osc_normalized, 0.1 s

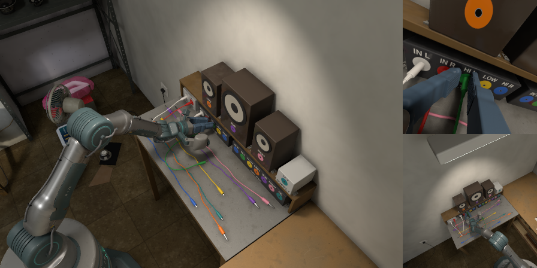R 738 376 59, 92 18 -36, 24 -96 14, 19. Base. Camera 456 -517 1167, 16 60 -78, 95 -30 -3

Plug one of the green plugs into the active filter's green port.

[-0.022, -0.009, 0.010, 0.000, 0.000, 0.000, 0.58, 0.000, 0.000, 0.000]
